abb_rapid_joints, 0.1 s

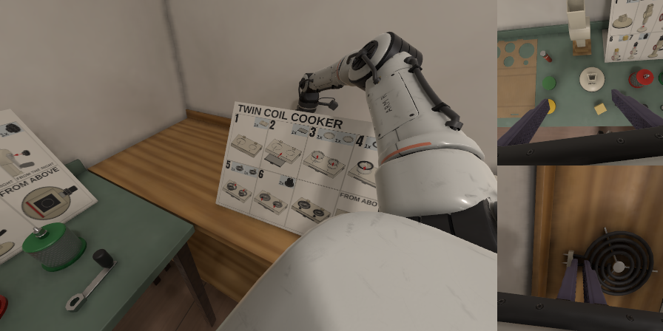R joints -49 125 -8 48 -27 69 125, 405 -691 20, 0 0 -100, -24 97 0, 12. L joints -5 119 40 101 109 -100 46, 407 424 315, 34 17 -93, 35 -94 -4, 128. Torso joints 324. Base. Head -48 37. Camera 128 -64 427, 53 -59 -61, -74 -67 0
T_ROB_R: MoveAbsJ [-48.7,125.0,-8.4,48.2,-27.1,68.9,125.2], vmax, fine, tool0;
T_ROB_R: g_MoveTo 11.8;
T_ROB_L: MoveAbsJ [-5.4,118.5,40.4,101.3,109.0,-100.2,45.8], vmax, fine, tool0;
T_ROB_L: g_MoveTo 128.0;
Set_torso [324.5];
Set_base [0.0,0.0,0.0];
Set_head [-48.0,37.3];

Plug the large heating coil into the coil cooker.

T_ROB_R: MoveAbsJ [-48.5,125.0,-8.6,48.2,-27.1,69.0,125.2], vmax, fine, tool0;
T_ROB_R: g_MoveTo 17.8;
